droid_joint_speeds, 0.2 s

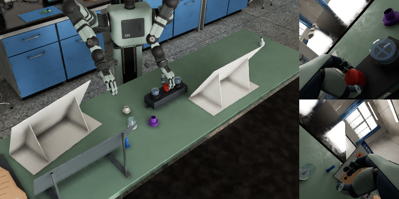R joints 140 29 20 102 10 14 -33, 634 -218 187, 35 6 -93, 92 16 35, 27, tips 12 20 104, 20 59 106, 5 59 105, -8 34 55. L joints 133 -4 36 108 50 0 41, 515 101 83, -1 -4 -100, -86 -51 3, 32, tips 13 -16 104, 20 -61 105, 5 -62 105, -8 -34 53. Torso joints 670. Base. Camera 1836 -352 1097, -75 20 -62, 26 97 0

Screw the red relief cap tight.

[0.00, 0.01, 0.00, 0.00, 0.00, 0.00, -0.01, 0.66, 0.000, 0.000, 0.000, 0.000, 0.000, 0.000, 0.000, 0.000, 0.000, 0.000, 0.000, 0.000, 0.13, 0.79, -0.30, 0.46, -1.23, 0.82, -2.39, 0.78, 0.000, -0.006, -0.002, -0.004, 0.005, 0.002, 0.000, 0.000, 0.000, 0.000, 0.000, -0.007, 0.000, 0.000, 0.000, 0.00]
